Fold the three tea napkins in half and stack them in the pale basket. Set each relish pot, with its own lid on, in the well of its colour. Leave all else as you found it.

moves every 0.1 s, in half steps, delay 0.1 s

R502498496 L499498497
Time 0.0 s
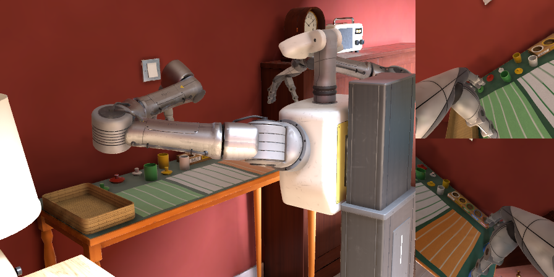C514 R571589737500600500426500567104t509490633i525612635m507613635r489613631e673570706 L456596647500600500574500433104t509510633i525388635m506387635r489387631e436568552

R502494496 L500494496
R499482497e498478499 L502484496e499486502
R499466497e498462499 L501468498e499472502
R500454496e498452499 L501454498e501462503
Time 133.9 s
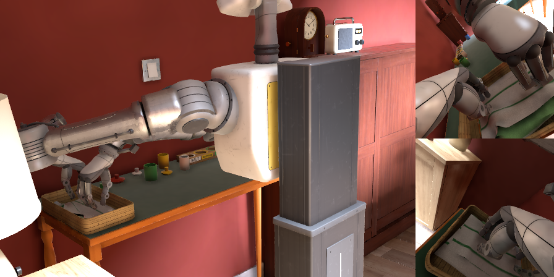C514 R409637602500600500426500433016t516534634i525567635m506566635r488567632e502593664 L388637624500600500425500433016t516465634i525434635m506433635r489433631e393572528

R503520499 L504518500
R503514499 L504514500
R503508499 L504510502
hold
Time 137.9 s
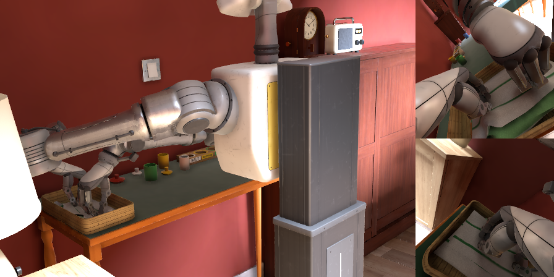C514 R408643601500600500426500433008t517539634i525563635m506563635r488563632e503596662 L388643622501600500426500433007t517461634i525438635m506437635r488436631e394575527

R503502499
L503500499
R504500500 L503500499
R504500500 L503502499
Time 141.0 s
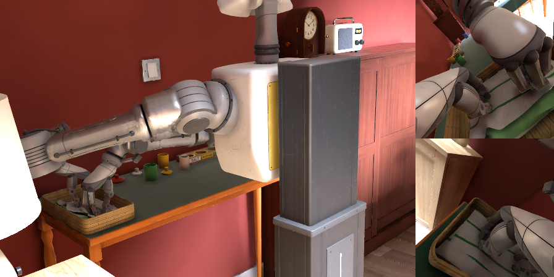C514 R410644603500600500425500434002t517543633i525560634m506562634r488559632e505597663 L391644624501600500425500433009t517462634i525436635m506437635r489436632e394576529

R498500495t499499500i500501501r500499500 L498500495i500501500
R499496497 L498496495499500502500i500501500
R499492497t499499501r500498500 L499492497t500501500
R501484498t499498501 L500484500i500501500
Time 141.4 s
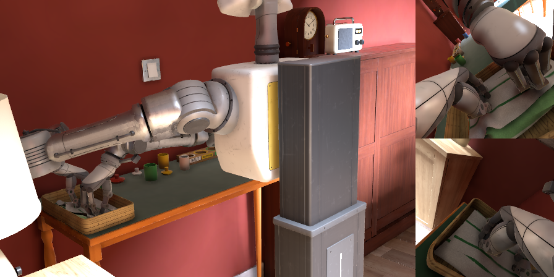C514 R409644602500600500425500434001t517543633i525560635m506561635r488558632e504597662 L390644624500600500425500433008t517461634i525436636m506437635r489436632e394576528

R503474499t499496501i500502501m500502501r500502500 L503474499
R504470500r500507500 L503470499
R505470498t500498500m500501500r500506500 L504470500t500501500i500499499m500499500r500499500
R505472498t500498500i500502500m500502500r500505500 L504470500
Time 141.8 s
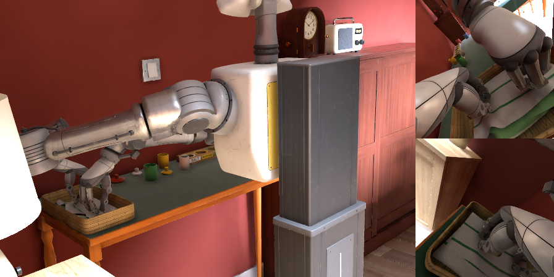C514 R409640602500600500425500434007t517539634i525562636m506562635r488559632e503595663 L390640624500600500425500433009t517462634i525437636m506437635r489436632e393574527

R507470499t500499500i500500499m500501500r500501500 L504470502t500501500i500499500m500498500
R512468499t499497500i500503500m500503500r500504500 L504468502t500502500i500498500m500497500r500498500
R515466501t500499500i500501500m500501500r500501500 L505466503m500498500
R520466501t499496500i500504500m500503500r500504500 L505466503t499504500i500496500m500496500r500496500
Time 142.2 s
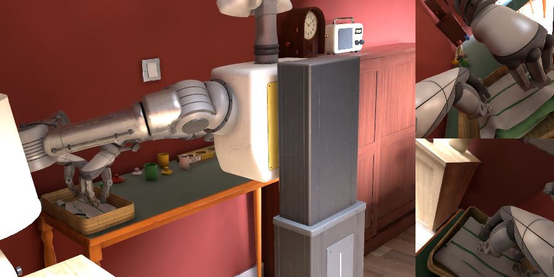C514 R410634602500600500425500434010t516537634i525563635m506564635r488564632e503593665 L390634624500600499425500433012t516463634i525435635m506435635r489435632e393571527

R522464500t500499500i500501500m500501500r501500500 L505464503t500502500i500498500m500499500r500499500
R523462498t499496500i500504500m500504500r500504500 L506462505t499504500i500496500m500496500r500496500
R524460501t500499500i500501500m500501500r500501500 L508460506t500501500i500499500m500499500r500499500
R524462501t499496500i500504500m500504500r500504500 L509462505502500501500t499504500i500496500m500496500r500495500
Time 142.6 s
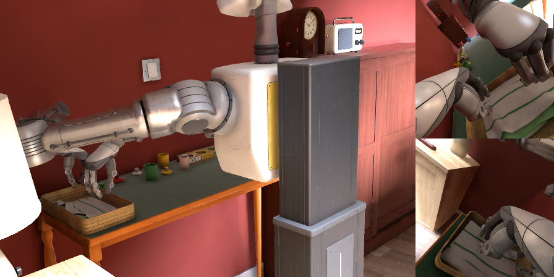C514 R414627602500600500425500434016t516534634i525566635m506567635r489567632e504591668 L391627625500600500425500433018t516467634i525432635m506432635r489432632e392568527

R524468501t500499500i500501500m500501500r500501500 L507466504t500501500i500499500m500499500r500499500e496482507
R521474499t499496500i500504500m500504500r500504500 L505474503t499505500i500496500m500496500r500496500
R514480498t499495500i500506500m500505500r500506500 L504480502t499504500i500496500m500496500r500496500
R509488500m500505500 L504488502
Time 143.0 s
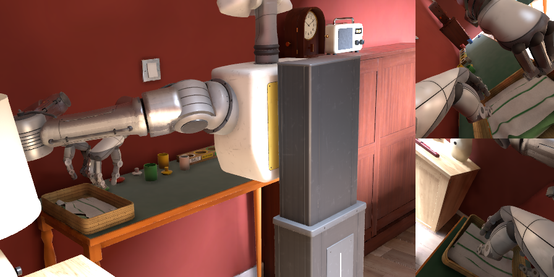C514 R419620602500600500425500434022t515531634i525569635m506570635r489570632e505588671 L392620626499600500425500433024t515470634i525429635m506429635r489428632e392564527

hold
R503498499500498500500
R503498499
hold
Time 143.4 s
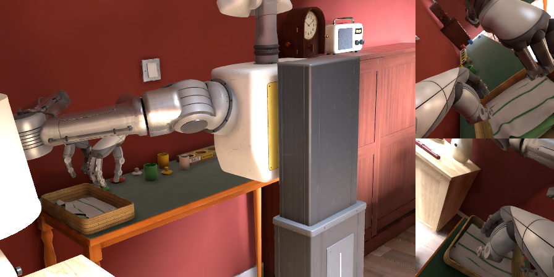C514 R419619602500600500426500433032t515527634i525575635m506575635r489576632e505588672 L392619626500600500425500433031t515473634i525425635m506425635r489424632e392564527

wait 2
L502498496 B500499500
L500496496 B500498500
L500496496 B501497500
L498498495 B501496500
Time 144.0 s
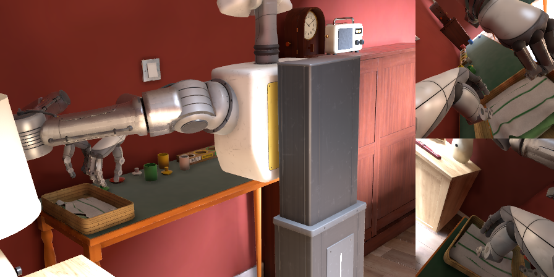C514 R420619602500600500426500433032t515527634i525575635m506575635r489576632e506588672 L392619626500600500425500433031t515473634i525425635m506425635r489424632e392564527

L497498492 B501496500
L496498489 B501495500
L495496488 B502494500
L495498488 B502493500
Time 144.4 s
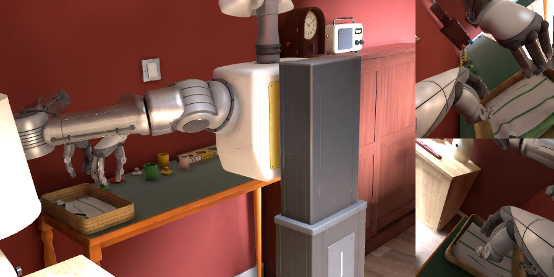C514 R421619604500600500426500433032t515527634i525575635m506575635r489576632e507588674 L391618626500600500425500433031t515473634i525425635m506425635r489424632e393564527

L495498488 B502492500
L494500486 B502491500
L493498483 B502491500
L491498482 B502490500
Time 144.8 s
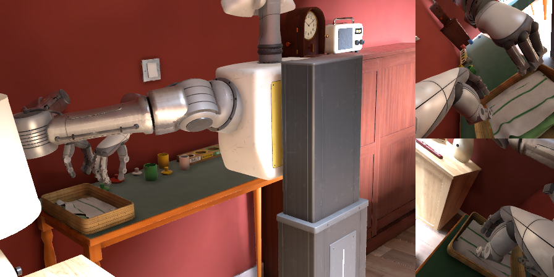C514 R423619607500600500426500433032t515527634i525575635m506575635r489576632e509588677 L391619626500600500425500433031t515473634i525425635m506425635r489424632e395563528

L489498481 B503489500
L489498481 B503489500
L489496481 B503488499
L487498478 B503487499
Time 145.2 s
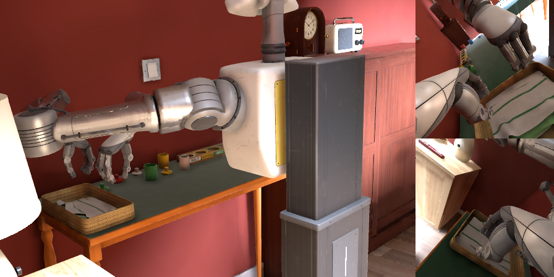C514 R425619611500600500426500433032t515527634i525575635m506575635r489576632e511588680 L391619626500600500425500433031t515473634i525425635m506425635r489424632e398563529

L488498476 B503487500
L488498476 B503487500
L486498475 B503486500
L484496474 B504485500
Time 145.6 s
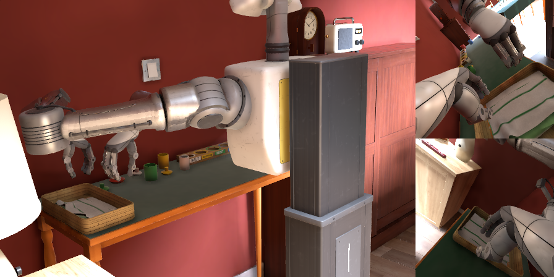C514 R429619615500600500426500433032t515527634i525575635m506575635r489576632e515588685 L392619626500600500425500434031t515473634i525425635m506425635r489424632e402562530

L484496474 B504484500
L484498474 B504484500
L485498472e501494494 B504484500
L483498471e501492494 B504484500
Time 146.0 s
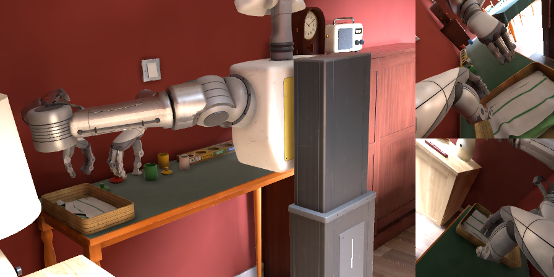C514 R432619621500600500426500433032t515527634i525575635m506575635r489576632e519588691 L391619626500600500425500434031t515473634i525425635m506425635r489424632e406561533

L483498471 B504484500
L486498470 B504483499
L484496470 B504483499
L483498471 B504483500
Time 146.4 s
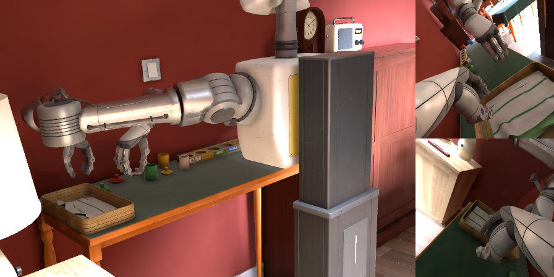C514 R436619627500600500426500433032t515527634i525575635m506575635r489576632e523587697 L391619626500600501425500434031t515473634i525425635m506425635r489424632e411559535

L483498471 B504483500
L481498470 B504482500
L481498470 B504483500
L483496471 B504483500
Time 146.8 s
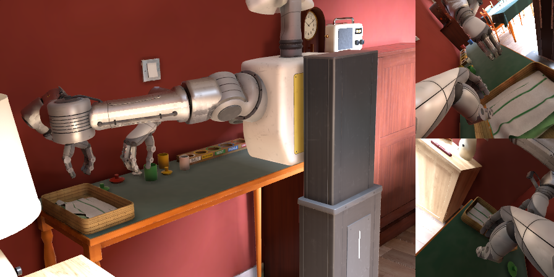C514 R441619633500600500426500433032t515527634i525575635m506575635r489576632e527587703 L391619626500600501425500434031t515473634i525425635m506425635r489424632e416558538

L483498471 B504483499
L481498470 B504483500
L483496471 B504483500
L484496470 B504483500
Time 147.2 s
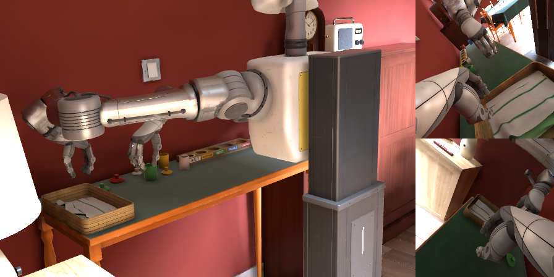C514 R445619640500600500426500433032t515527634i525575635m506575635r489576632e532587709 L391619626500600500425500434031t515473634i525425635m506425635r489424632e421557542

L483498471 B504484500
L484498474 B504484500
L485498472 B504484499
L487498473e501496498 B504485499
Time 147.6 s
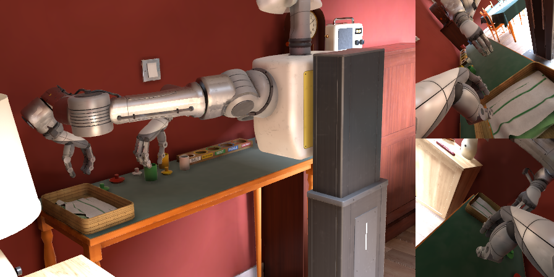C514 R449619646500600500426500433032t515527634i525575635m506575635r489576632e536587715 L391619625500600501425500434031t515473634i525425635m506425635r489424632e426557546

L486498475e498496504 B503486500
L486498475 B503486500
L488498476 B503486500
L487496478 B504486500
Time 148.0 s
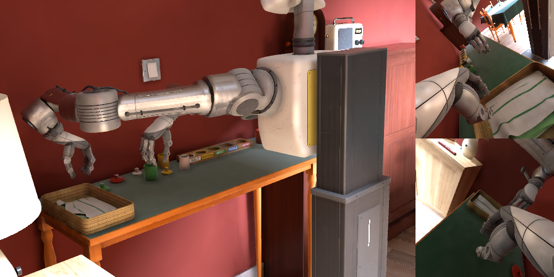C514 R453619651500600500425500433032t515527634i525575635m506575635r489576632e540588720 L392619625500600500425500434031t515473634i525425635m506425635r489424632e430555550

L488498478 B503487500
L489496481 B503488500
L490496479 B503489500
L490498479 B503489500
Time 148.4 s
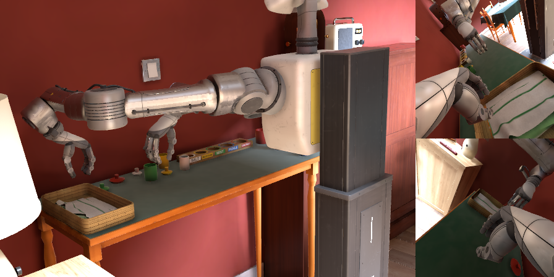C514 R456619656500600500425500433032t515527634i525575635m506575635r489576632e543587725 L392619626500600500425500434031t515473634i525425635m506425635r489424632e434555554

L491498482 B502490500
L494496486 B502491500
L494496486 B502492500
L494498486 B502492500
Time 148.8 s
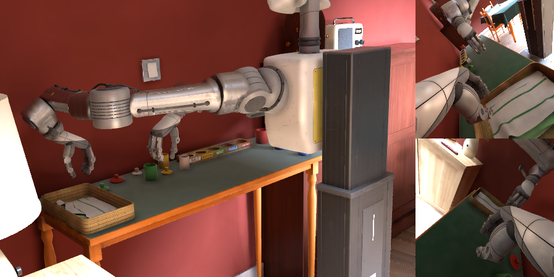C514 R459619660500600500425500433032t515527634i525575635m506575635r489576632e545587729 L392618626500600500425500434031t515473634i525425635m506425635r489424632e437555557

L495498488 B502493499
L496498489 B501494499
L496498491 B501495500
L497498492 B501495500
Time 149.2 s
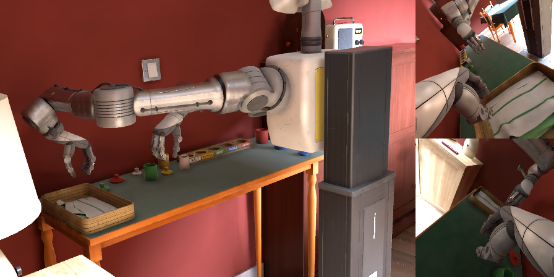C514 R461619662500600500425500433032t515527634i525575635m506575635r489576632e547587731 L392619626500600500425500434031t515473634i525425635m506425635r489424632e438555560

L499496493 B501496500
L500496496 B501497500
hold
hold
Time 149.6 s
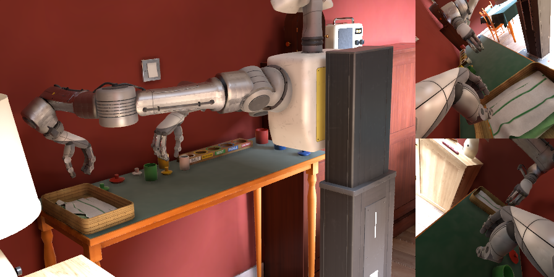C514 R462619664500600500425500433032t515527634i525575635m506575635r489576632e548587733 L392619626500600500425500434031t515473634i525425635m506425635r489424632e439555561

L503498499
hold
hold
hold
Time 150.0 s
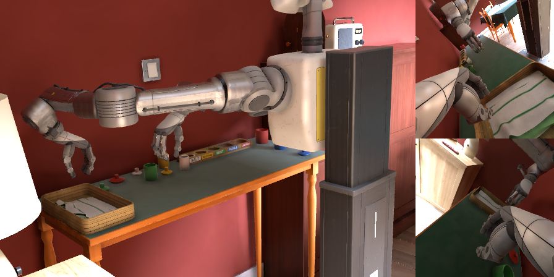C514 R462619664500600500425500433032t515527634i525575635m506575635r489576632e548587733 L392619626500600500425500434031t515473634i525425635m506425635r489424632e439555562

Rt500498500i500502501
Rt498491501i501511502m500506501r500494497
Rt496478502i501524502m500519502r500477483
Rt496473500i500528500m500529501r500470464
Rt496473497i500525497m500529499r500475450
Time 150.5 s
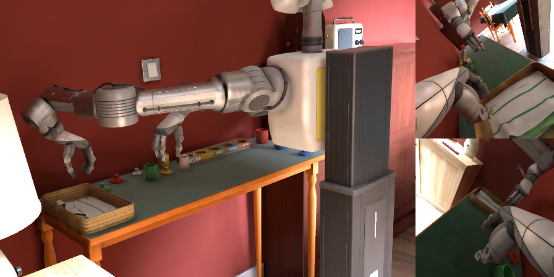C514 R462619664500600500425500433062t512512636i526593638m507587637r489559621e548587733 L391619626500600500425500434031t515473634i525425635m506425635r489424632e439555561

Rm500520498r500492461
Rr501498481
Rr501500493
Rr501500496
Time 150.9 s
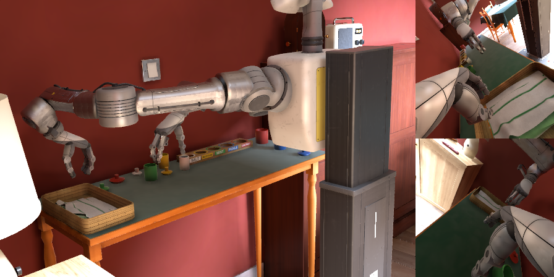C514 R462619664500600500425500433104t509491633i526612635m507612635r489543575e548587733 L391619626500600500425500434031t515473634i525425635m506425635r489424632e439555561

R497498505502500501500t500502501i500498501m500497500
R488498519504500504500
R478500536507500508500t501506501i500494501
R467502548511500510500i500496500m500495500
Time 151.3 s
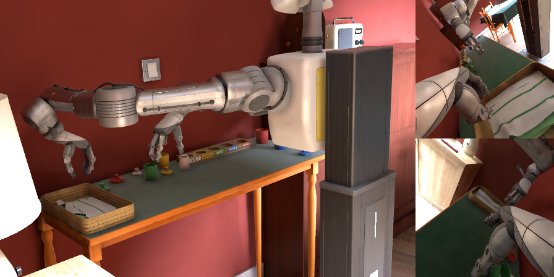C514 R460619666498600502425500433102t509492634i526610636m507610635r489543572e548587733 L391619626500600500425500434031t515473634i525425635m506425635r489424632e439555561

R460506556511500510500t501507500i500495500
R457510559511500510500t500503500m500495500
R459516560511500510500t501505500i500494500m500494500
R460520556509500509500i500496500
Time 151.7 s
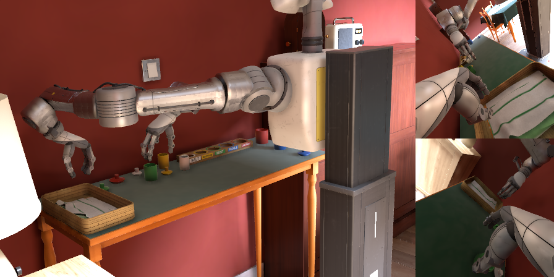C514 R450621679491599510426500433089t510499634i526604636m507605635r490543572e548584734 L391619626500600500425500434031t515473634i525425635m506425635r489424632e439555561

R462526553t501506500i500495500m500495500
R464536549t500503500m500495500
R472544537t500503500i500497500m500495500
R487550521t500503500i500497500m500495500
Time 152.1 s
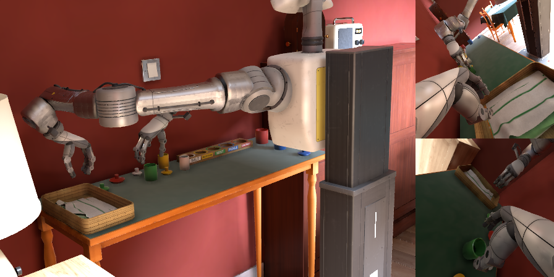C514 R441628690489599512425500433077t511504634i525598636m506598635r490543572e547584733 L391619626500600500425500434031t515473634i525425635m506425635r489424632e439555561

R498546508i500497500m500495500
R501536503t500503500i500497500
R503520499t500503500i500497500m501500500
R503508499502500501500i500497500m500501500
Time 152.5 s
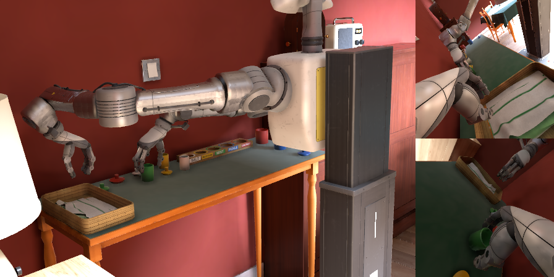C514 R440637692489599512426500433070t512508634i525595636m506594635r490543572e547588730 L392619626500600500425500434031t515473634i525425635m506425635r489424632e439555561

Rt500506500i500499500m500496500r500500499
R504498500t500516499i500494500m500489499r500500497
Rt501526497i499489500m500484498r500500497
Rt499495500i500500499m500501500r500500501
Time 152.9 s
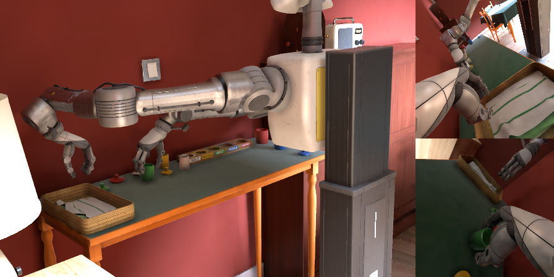C514 R440638692489598513426500433055t513519634i525590636m507589635r490543570e547589730 L391619626500600500425500434031t515473634i525425635m506425635r489424632e439555561

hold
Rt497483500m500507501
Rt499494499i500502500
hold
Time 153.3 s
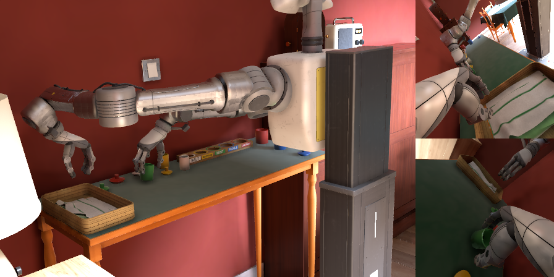C514 R440638692489598513426500433068t512509634i525592635m507594636r489543571e547589730 L391619626500600500425500434031t515473634i525425635m506425635r489424632e439555561

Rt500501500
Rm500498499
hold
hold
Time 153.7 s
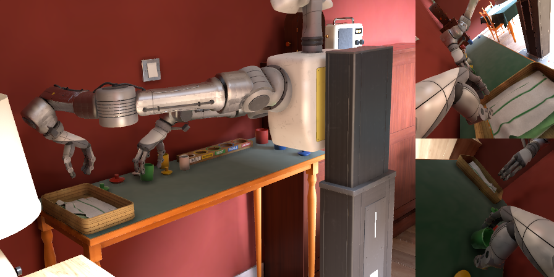C514 R440638692489598513426500433067t512509634i525592635m507594635r489543571e547589730 L391619626500600500425500434031t515473634i525425635m506425635r489424632e439555561

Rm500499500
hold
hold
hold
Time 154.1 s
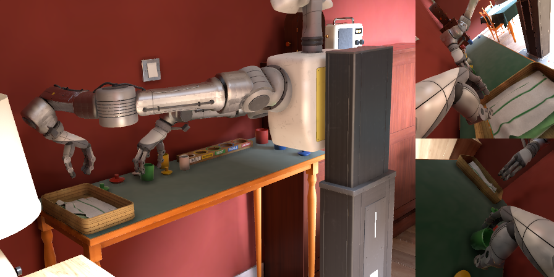C514 R440638692489598513426500433067t512509634i525592635m507593635r489543571e547589730 L391619626500600500425500434031t515473634i525425635m506425635r489424632e439555561

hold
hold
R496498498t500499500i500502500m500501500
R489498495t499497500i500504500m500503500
